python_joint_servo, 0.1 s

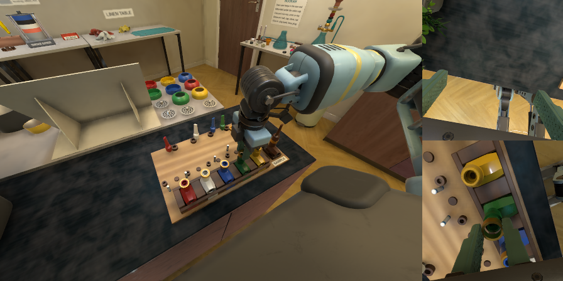R joints 146 60 -110 131 -83 82 -12, 408 -254 114, 0 0 -100, -98 18 0, 25. L joints 154 58 -94 116 113 -102 60, 438 271 261, 0 0 -100, 0 -100 0, 110. Torso joints 275. Base. Head -29 48. Camera 222 -38 463, 59 -32 -74, -48 -88 0
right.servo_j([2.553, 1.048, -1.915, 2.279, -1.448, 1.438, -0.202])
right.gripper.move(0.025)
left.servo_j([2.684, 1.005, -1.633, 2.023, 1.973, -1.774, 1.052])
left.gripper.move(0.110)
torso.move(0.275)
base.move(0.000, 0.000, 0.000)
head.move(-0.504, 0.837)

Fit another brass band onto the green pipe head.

right.servo_j([2.531, 1.048, -1.924, 2.281, -1.475, 1.423, -0.198])
right.gripper.move(0.000)
